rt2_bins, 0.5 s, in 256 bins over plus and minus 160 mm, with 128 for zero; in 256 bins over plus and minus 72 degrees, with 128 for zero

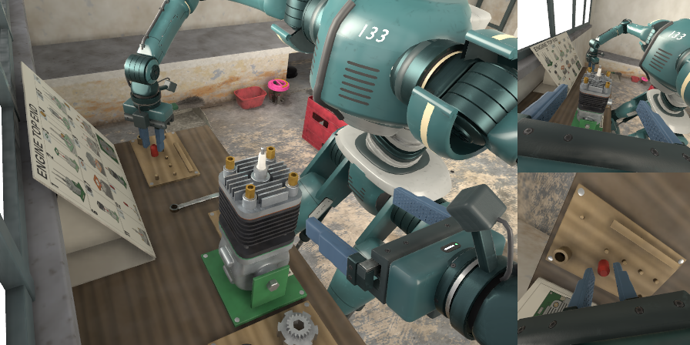R 394 -340 763, -2 -1 -100, -71 71 1, 31. L 311 305 1072, 1 -97 -26, -100 -1 0, 110. Base. Camera 563 511 1366, -39 -67 -63, -89 45 6

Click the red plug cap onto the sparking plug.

0 128 128 119 128 128 128 184 128 128 128 128 128 128 1 128 128 128
